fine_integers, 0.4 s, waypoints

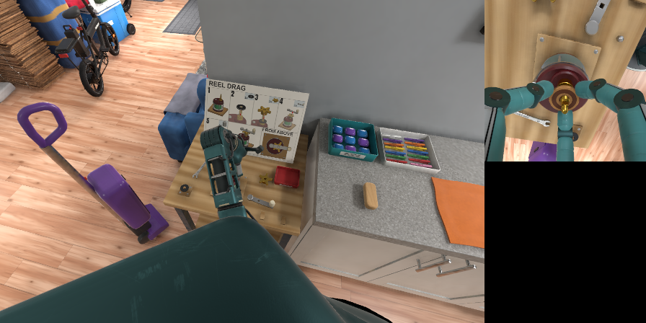R 214 495 132, 0 0 -100, -82 -57 0, 29, tips 0 -24 151, 19 11 152, -20 11 152. Base. Head 66 54. Camera 60 67 807, 24 54 -81, 91 -41 0
21399,49484,13189,-27823,14569,-32,2873,0,-2362,15146,1854,1070,15219,-1989,1148,15207,0,0,0,11496,9418

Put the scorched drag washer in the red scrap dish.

25174,48734,17956,-27608,15078,-31,1373,0,-1925,14976,1062,633,14805,-1294,709,14937,-1,0,0,11491,9418
